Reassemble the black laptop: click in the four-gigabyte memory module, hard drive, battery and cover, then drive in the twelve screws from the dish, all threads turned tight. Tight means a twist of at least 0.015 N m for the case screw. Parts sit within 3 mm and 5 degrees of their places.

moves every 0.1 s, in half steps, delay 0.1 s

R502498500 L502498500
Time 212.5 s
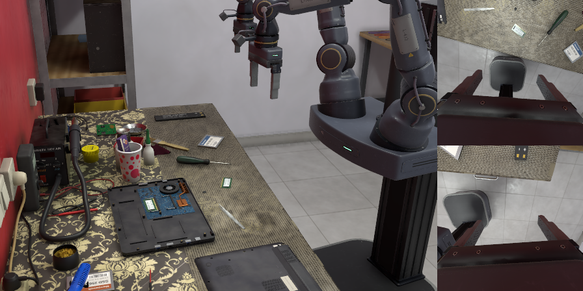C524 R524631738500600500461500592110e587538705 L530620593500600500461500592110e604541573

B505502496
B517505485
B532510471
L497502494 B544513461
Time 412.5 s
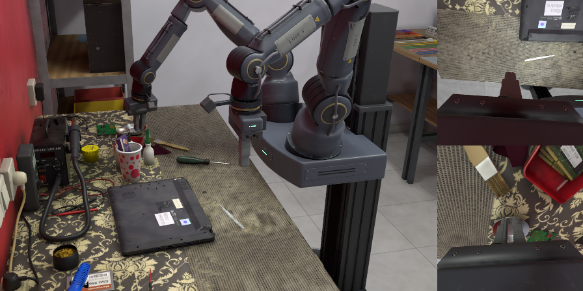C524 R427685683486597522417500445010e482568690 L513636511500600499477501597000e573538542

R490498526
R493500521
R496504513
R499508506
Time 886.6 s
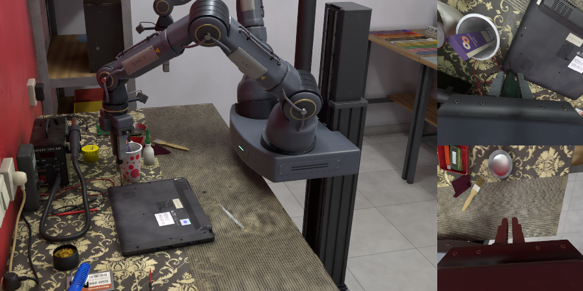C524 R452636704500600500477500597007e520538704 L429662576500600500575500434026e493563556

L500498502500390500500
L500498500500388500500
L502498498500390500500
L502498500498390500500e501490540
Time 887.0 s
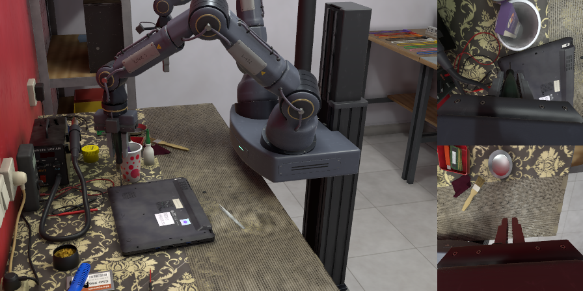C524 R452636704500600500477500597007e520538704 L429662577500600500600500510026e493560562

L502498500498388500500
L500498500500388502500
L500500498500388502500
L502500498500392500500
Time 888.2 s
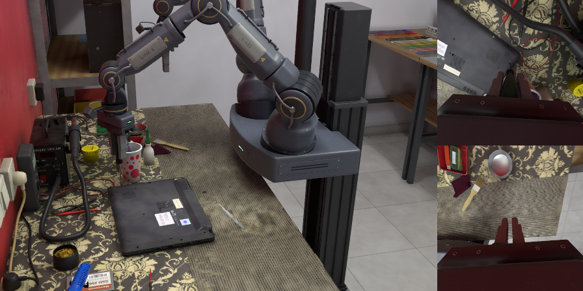C524 R452637704500600500477500597007e520538704 L429662576500600500414500551026e493559587

L504500499500390500500
L504498499500388500500
L504498499500390500500
L502500500500390500500
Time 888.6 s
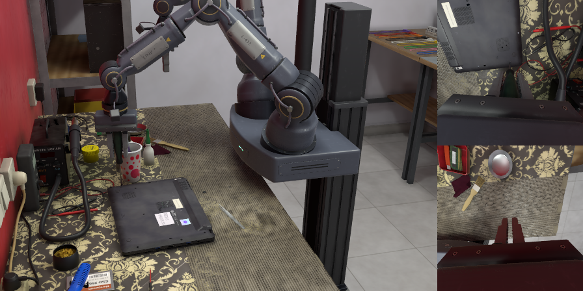C524 R452637704500600500477500597007e520538704 L429662576500600500404500471026e492561595

L502498500500390500500
L504498499500388500500e497522545
L504498499500388500500
L502500500498398502500
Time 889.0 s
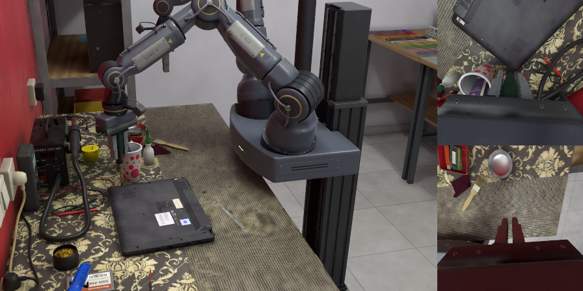C524 R452637704500600500477500597007e520538704 L429662576500600500456500410026e492565604

L502502500498434500500
L504506499500476500500
L502506498
L502506498500508500500
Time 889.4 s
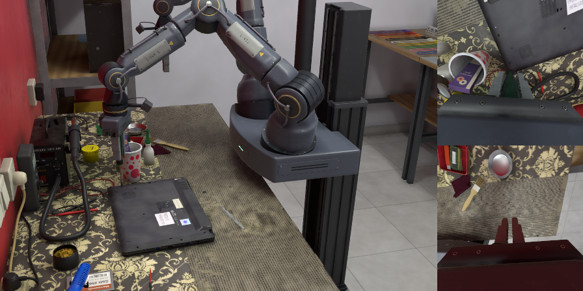C524 R452636704500600500477500597007e520538704 L429663576500600500485500401026e491567607

L502504498500546500500
L502504498500588500500
L501504496500608500500
L501504496502614500500
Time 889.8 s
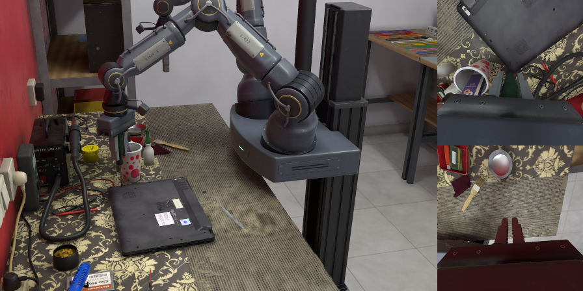C524 R452637704500600500477500597007e520538704 L429663576501600499437500422026e492564602

L502504498502614502500
L500504498502616502500
L500504500500614500500e498492464
L500504500500616500500
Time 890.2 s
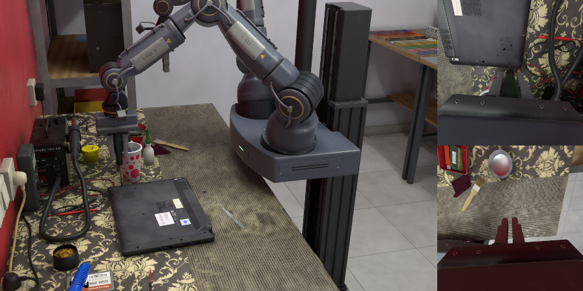C524 R452637704500600500477500597007e520538704 L429663576500600499400500495026e492561593

L500504500502614500500
L500504500502612500500
L502504500502614502500
L502504500502614502500
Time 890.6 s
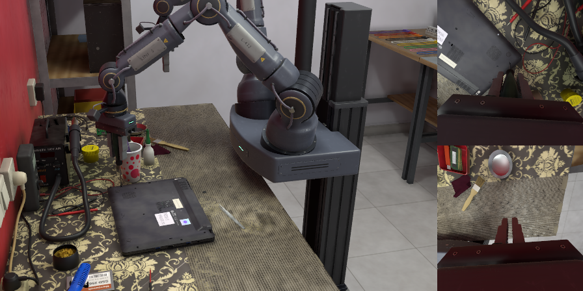C524 R452637704500600500477500597007e520538704 L429663576500600499429501570026e492559584

L502504502502614500500
L502504502502614500500
L502504502502614500500e496504464
L502504502502612500500
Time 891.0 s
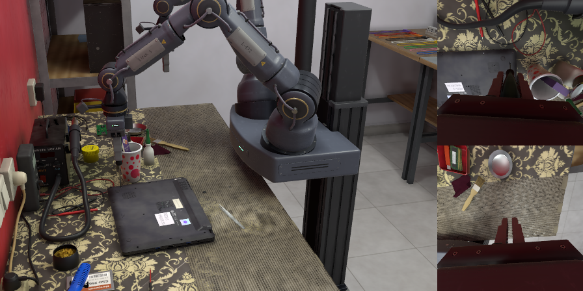C524 R452636704500600500477500597007e520538704 L429663576500600499504501600026e493559576

L502504502500614500500
L504504501502616500500
L504504501502616498500
L504506501502614498500
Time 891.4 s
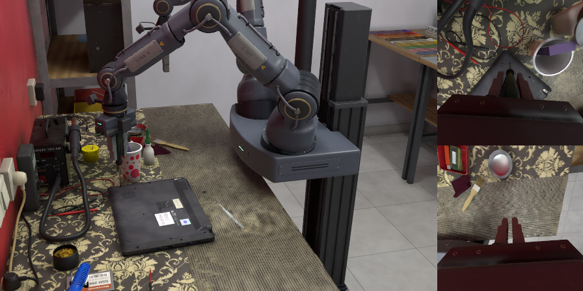C524 R452637704500600500477500597007e520538704 L429663577500600499576501564026e493560568

L504506501502614500500
L506506499502614500500
L506506499502614500500
L504504499500612500500
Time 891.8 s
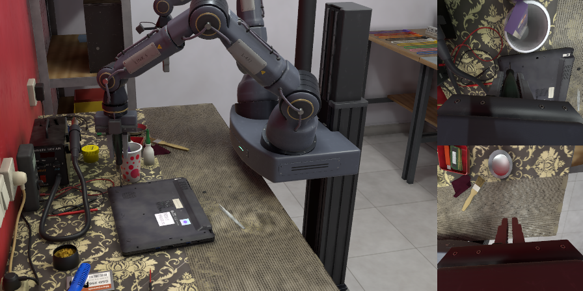C524 R452637704500600500477500597007e520538704 L429663577500600500600500497026e493561562

L504504499500614500500
L504504497500614498500
L504506497502614498500
L504506497502608500500
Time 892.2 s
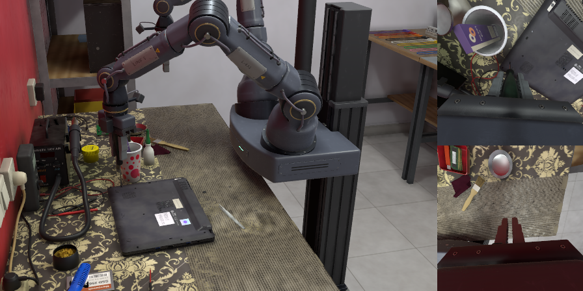C524 R452637704500600500477500597007e520538704 L429663577500600499557499418026e492565553

L504506497502568500500
L504504499500528500500
L504504499500506500500
hold
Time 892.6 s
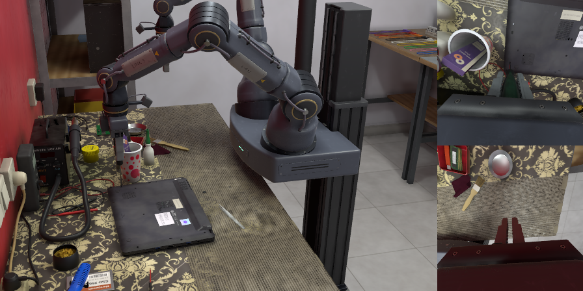C524 R452637704500600500477500597007e520538704 L429663576499600500530500405026e493566551

hold
L502498500
L502494500500494498500
L502492500500454500500e501490518
L502494500500412500500e501484528
